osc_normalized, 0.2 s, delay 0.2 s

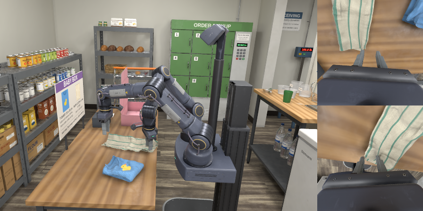R 332 87 41, 0 -21 -98, 42 -89 19, 35. L 579 73 112, -1 0 -100, 14 99 0, 35. Base. Camera 251 1308 666, 3 -95 -30, -100 -4 4

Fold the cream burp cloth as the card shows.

[-0.006, 0.058, -0.003, 0.059, -0.012, -0.084, 0.37, 0.000, 0.000, 0.000, 0.000, 0.000, 0.000, 0.37, 0.000, 0.000, 0.000]
